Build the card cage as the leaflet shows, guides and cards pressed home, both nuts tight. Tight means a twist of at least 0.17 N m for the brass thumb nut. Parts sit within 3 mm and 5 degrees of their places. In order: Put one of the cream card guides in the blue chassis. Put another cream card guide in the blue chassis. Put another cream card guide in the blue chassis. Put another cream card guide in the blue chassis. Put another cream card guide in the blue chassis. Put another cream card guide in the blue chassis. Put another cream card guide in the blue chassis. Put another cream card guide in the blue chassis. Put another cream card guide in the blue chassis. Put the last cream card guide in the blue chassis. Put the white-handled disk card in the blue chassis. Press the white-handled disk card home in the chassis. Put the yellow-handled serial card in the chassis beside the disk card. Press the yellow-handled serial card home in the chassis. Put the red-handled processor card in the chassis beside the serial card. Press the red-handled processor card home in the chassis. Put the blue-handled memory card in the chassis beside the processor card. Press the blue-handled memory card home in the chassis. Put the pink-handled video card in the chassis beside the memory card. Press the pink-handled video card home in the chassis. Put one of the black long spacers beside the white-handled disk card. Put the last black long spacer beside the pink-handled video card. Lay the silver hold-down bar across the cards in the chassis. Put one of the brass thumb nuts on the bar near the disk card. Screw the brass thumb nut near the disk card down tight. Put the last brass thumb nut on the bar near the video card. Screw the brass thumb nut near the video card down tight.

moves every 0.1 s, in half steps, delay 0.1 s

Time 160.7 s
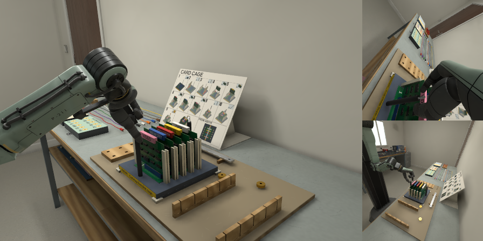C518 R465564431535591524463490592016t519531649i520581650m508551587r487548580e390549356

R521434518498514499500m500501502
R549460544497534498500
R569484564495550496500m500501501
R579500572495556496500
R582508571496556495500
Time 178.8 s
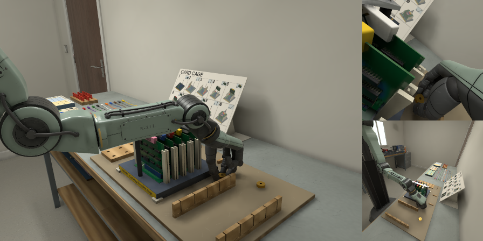C518 R527603434503600503579496561021t519531650i531571651m508573650r486548580e427541374

Rt500509499i500493500m500495500
Rt500505499i500499500m500499500
Rt500508498i499499499m500499499r500500499
Rt501513497i499498498m500498498r500500496
Rt501513497
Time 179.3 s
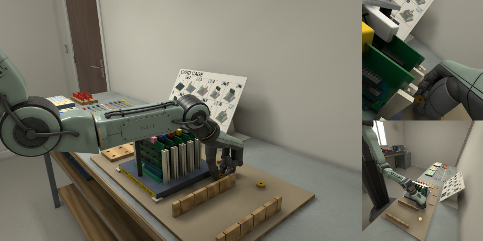C518 R527604434502600503579496561017t519532650i531567650m508569650r486548578e427541374

R502508501t501513497i499496499m500497499r500500496
Rr500500497
Rr500500497
R503502502r500501497
R502480501
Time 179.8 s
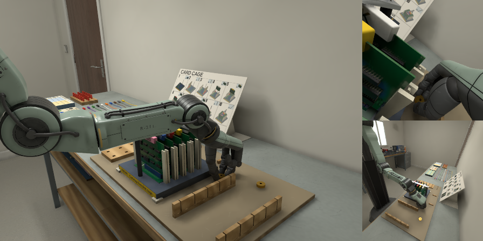C518 R527604434502600502579497561016t519533649i530566650m508569650r486548573e427541374

R500450503m499496498r500501497
R495420506500496500500
R489402512500492500500i499495498r500501497
R480398523500486500500
R471406536500478500500
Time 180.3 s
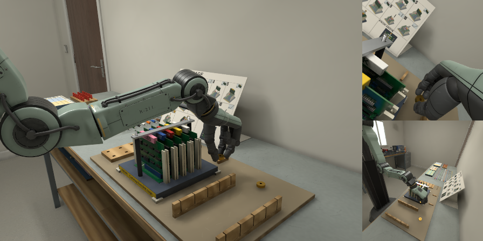C518 R525582437503600503575495566015t519534649i531567650m508570650r486550569e427541374

R462414547500470500500r500501499
R455422556499464502500
R449428562499462502500
R446432565499460502500
R444438568500458503500
